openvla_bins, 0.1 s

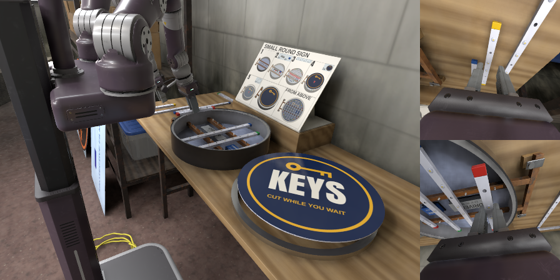R -66 -132 1140, 25 78 57, -50 -40 77, 17. L -243 -213 1377, 25 77 59, -52 -41 75, 32. Base. Camera 530, 2 -89 -46

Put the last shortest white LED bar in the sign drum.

127 128 129 128 128 128 0 128 128 128 128 128 128 86 128 128 128
